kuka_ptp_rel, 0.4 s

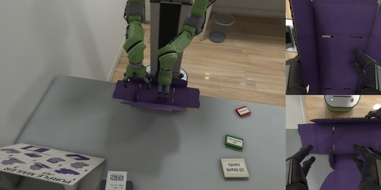R joints -13 7 46 51 131 132 52, 547 -90 886, 0 -1 -100, -5 100 -1, 105, tips 19 -61 147, 18 59 147, -18 60 147, -18 -60 147. L joints -20 10 17 75 45 -126 -113, 502 45 816, 2 -1 -100, 100 5 2, 106, tips 18 61 147, 18 -61 147, -18 -61 147, -18 58 147. Torso joints 752. Base. Camera 1117 85 1643, -55 -14 -82, -20 98 -3

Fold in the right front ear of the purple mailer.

R: PTP_REL {A1 5.40, A2 -19.53, A3 13.72, A4 10.15, A5 -7.80, A6 7.51, A7 -11.67}
R: GRIP(106.2)
R: SET_index({index_x 0.0, index_y 0.9, index_z -1.0})
L: PTP_REL {A1 0.05, A2 0.04, A3 -0.06, A4 -0.05, A5 -0.05, A6 0.11, A7 -0.11}
L: GRIP(104.0)
L: SET_ring({ring_x 0.0, ring_y 2.4, ring_z 0.0})
